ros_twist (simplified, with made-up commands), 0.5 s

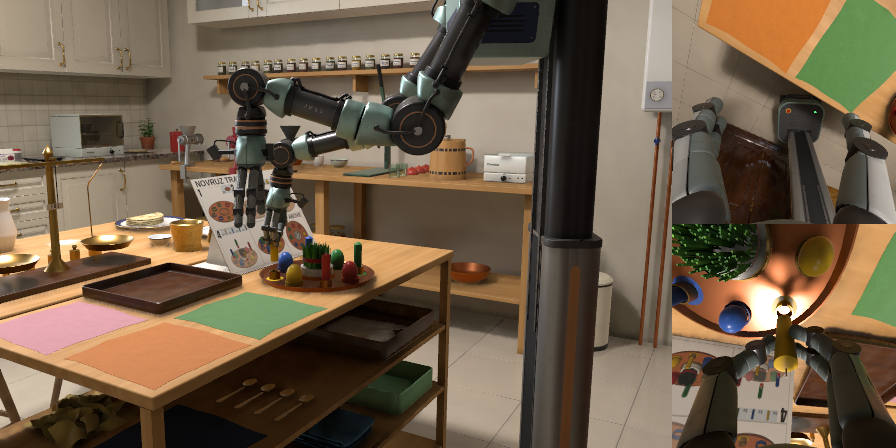R 565 -324 873, 13 -3 -99, 23 97 0, 13, tips 0 -16 145, 12 13 146, -12 14 146. L 511 176 1028, 0 0 -100, 0 -100 0, 126, tips 0 75 145, 12 -74 147, -12 -74 147. Base. Camera 246 1375 1226, 9 -98 -18, -100 -9 0

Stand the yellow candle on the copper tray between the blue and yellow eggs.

right_twist: {linear: {x: -0.001, y: 0.000, z: -0.036}, angular: {x: 0.00, y: 0.00, z: 0.00}}
right_gripper: {position: 0.000}
right_thumb: {thumb_x: 0.000, thumb_y: 0.000, thumb_z: 0.000}
right_index: {index_x: 0.000, index_y: 0.000, index_z: 0.000}
right_middle: {middle_x: 0.000, middle_y: 0.000, middle_z: 0.000}
left_twist: {linear: {x: 0.000, y: 0.000, z: 0.000}, angular: {x: 0.00, y: 0.00, z: 0.00}}
left_gripper: {position: 0.126}
left_thumb: {thumb_x: 0.000, thumb_y: 0.000, thumb_z: 0.000}
left_index: {index_x: 0.000, index_y: 0.000, index_z: 0.000}
left_middle: {middle_x: 0.000, middle_y: 0.000, middle_z: 0.000}
cmd_vel: {linear: {x: 0.000, y: 0.000}, angular: {z: 0.000}}
